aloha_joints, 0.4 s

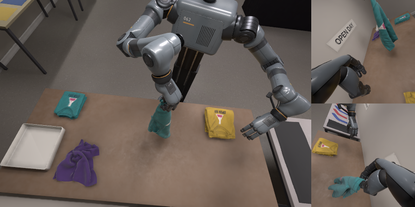R joints 66 27 -31 95 73 -102 -6, 569 -3 577, -6 -21 -98, 31 92 -22, 0, tips 16 45 121, 25 58 125, 6 58 124, -13 53 121. L joints -17 55 24 122 78 -76 -23, 445 421 410, 1 -1 -100, -83 55 -1, 33, tips 17 -22 124, 26 -71 125, 6 -72 124, -15 -72 121. Torso joints 921. Base. Camera 877 40 1085, -48 -13 -87, -39 92 7
[-0.292, 0.955, 0.426, 2.131, 1.360, -1.328, -0.397, 0.34, 0.017, -0.022, 0.124, 0.026, -0.071, 0.125, 0.006, -0.072, 0.124, -0.015, -0.072, 0.121, 1.157, 0.480, -0.544, 1.666, 1.266, -1.778, -0.098, 0.00, 0.016, 0.045, 0.121, 0.025, 0.058, 0.125, 0.006, 0.058, 0.124, -0.013, 0.053, 0.121, 0.921, 0.000, 0.000, 0.000]

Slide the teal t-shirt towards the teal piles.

[-0.353, 0.929, 0.467, 2.148, 1.356, -1.326, -0.420, 0.34, 0.017, -0.021, 0.124, 0.026, -0.071, 0.125, 0.006, -0.071, 0.124, -0.015, -0.072, 0.121, 1.213, 0.451, -0.603, 1.612, 1.305, -1.779, -0.178, 0.00, 0.020, 0.065, 0.111, 0.024, 0.042, 0.118, 0.006, 0.051, 0.121, -0.013, 0.053, 0.121, 0.921, 0.000, 0.000, 0.000]
